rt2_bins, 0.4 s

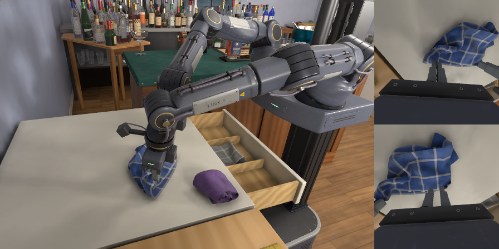R 602 58 844, 4 -3 -100, -67 -75 0, 15. L 688 184 851, 0 -21 -98, -57 -80 17, 2. Base. Camera 837 680 1301, -37 -79 -49, -91 41 4

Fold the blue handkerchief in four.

0 128 128 102 128 128 128 220 128 128 128 128 128 128 255 128 128 128
